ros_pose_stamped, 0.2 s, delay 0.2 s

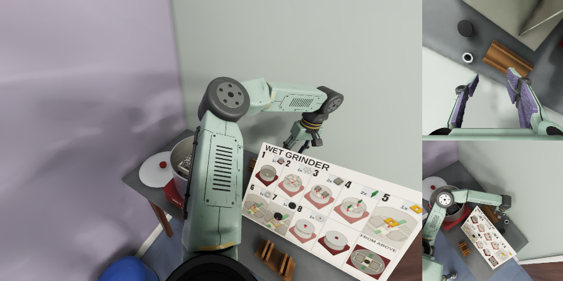R 697 -357 161, 10 -1 -99, 0 100 -1, 57. Base. Camera 242 0 581, 78 0 -62, 1 -100 0
pose: {position: {x: 0.6969, y: -0.3566, z: 0.1612}, orientation: {x: -0.002, y: 0.999, z: -0.006, w: 0.051}}
gripper: {position: 0.0566}
base: {forward: 0.0000, left: 0.0000, turn_left: 0.000}

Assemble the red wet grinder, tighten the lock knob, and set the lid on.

pose: {position: {x: 0.6963, y: -0.3643, z: 0.1532}, orientation: {x: 0.011, y: 0.999, z: -0.007, w: 0.052}}
base: {forward: 0.0000, left: 0.0001, turn_left: 0.000}
